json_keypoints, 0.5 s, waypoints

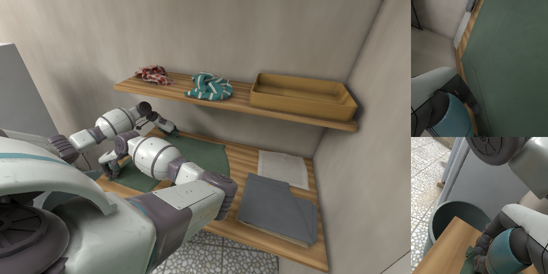R 448 327 801, -1 2 -100, -21 98 2, 0, tips 22 54 150, 30 72 154, 6 69 153. L 876 312 801, 50 7 -86, -19 98 -3, 26, tips 20 -26 153, 22 -90 154, 9 -54 93. Base. Camera 99 -389 1504, 71 42 -57, 52 -85 2
{"right": {"points": [448.7, 324.9, 921.0, 449.8, 316.9, 800.8, 445.6, 336.5, 801.2], "thumb": [22.5, 54.4, 150.3], "index": [30.0, 72.4, 154.3], "middle": [6.3, 69.2, 152.9]}, "left": {"points": [816.4, 303.9, 904.7, 871.7, 334.7, 800.2, 880.6, 289.8, 801.7], "thumb": [20.3, -26.0, 153.0], "index": [22.0, -90.2, 154.3], "middle": [8.7, -54.3, 93.0]}, "base": [0.0, 0.0, 0.000]}

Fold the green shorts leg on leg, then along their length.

{"right": {"points": [448.9, 324.8, 918.5, 450.0, 316.5, 798.4, 445.8, 336.1, 798.7], "thumb": [24.5, 68.8, 144.1], "index": [29.3, 56.7, 148.1], "middle": [6.6, 64.5, 150.9]}, "left": {"points": [818.7, 299.0, 902.9, 876.4, 316.8, 798.7, 880.3, 297.2, 799.4], "thumb": [23.2, -55.2, 146.5], "index": [25.6, -62.9, 148.2], "middle": [8.7, -53.9, 85.7]}}
